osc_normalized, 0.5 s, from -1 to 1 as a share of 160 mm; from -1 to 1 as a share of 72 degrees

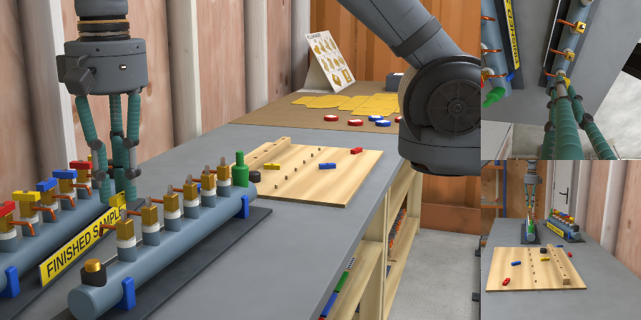R 620 101 163, 0 0 -100, -53 -85 1, 22. Base. Camera 179 686 397, 39 -88 -27, -92 -40 -2

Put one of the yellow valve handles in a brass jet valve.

[0.001, -0.009, -0.075, 0.008, -0.006, -0.014, 1.00, 0.000, 0.000, 0.000]
